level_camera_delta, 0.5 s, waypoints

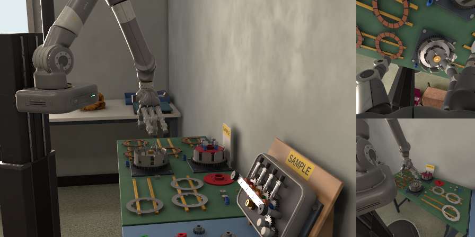R -134 439 1770, 1 100 -1, 43 -1 -90, 133, tips 0 -77 177, 30 125 157, 0 79 179, -30 119 162. Base. Camera 594, 0 22 98, 100 1 0

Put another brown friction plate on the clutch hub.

R460544630500432500516t500490499i500499501m500505499r500506494
